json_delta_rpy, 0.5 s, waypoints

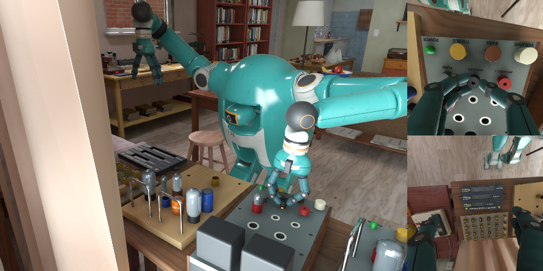R 363 -299 321, 0 0 -100, 0 100 0, 126, tips 0 -75 146, 12 74 147, -12 74 147. L 418 332 85, -1 -7 -100, -14 99 -7, 11, tips 0 14 144, 12 -16 146, -12 -12 146. Base. Camera 1058 603 520, -70 -61 -36, -66 75 1

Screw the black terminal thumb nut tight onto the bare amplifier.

{"right": {"position": {"x": 0.4, "y": 0.1, "z": -0.1}}, "left": {"position": {"x": 0.5, "y": -0.2, "z": -3.7}, "rotation": {"roll": 0.5, "pitch": -0.1, "yaw": 0.0}, "grip": 0.00, "thumb": {"thumb_x": 0.0, "thumb_y": -30.0, "thumb_z": -17.5}, "index": {"index_x": 0.0, "index_y": 27.0, "index_z": -14.0}, "middle": {"middle_x": 0.0, "middle_y": 22.0, "middle_z": -10.0}}, "base": {"forward": -0.3, "left": 0.3, "turn_left": 0.0}}
